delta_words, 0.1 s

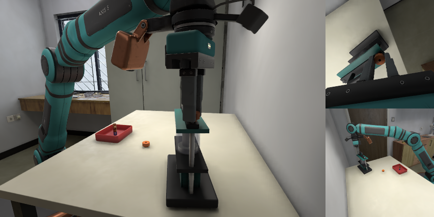R 50 70 283, 0 100 0, -46 0 -89, 25. Camera 1090, 0 22 98, 100 2 0

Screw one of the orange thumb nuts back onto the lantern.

R down 2 tipaway 0 close 10
